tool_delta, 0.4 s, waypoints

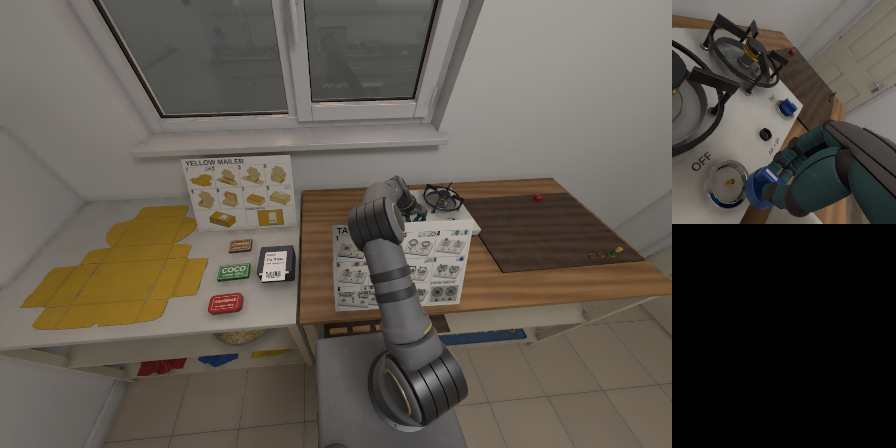R 288 627 557, 3 100 0, 99 -3 11, 7, tips 13 28 104, 20 47 105, 5 48 105. Base. Head -6 49. Camera 754, 0 75 66, 100 0 0

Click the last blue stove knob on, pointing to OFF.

R509498505500500501493t502515495i498492497m500493497 B500500500
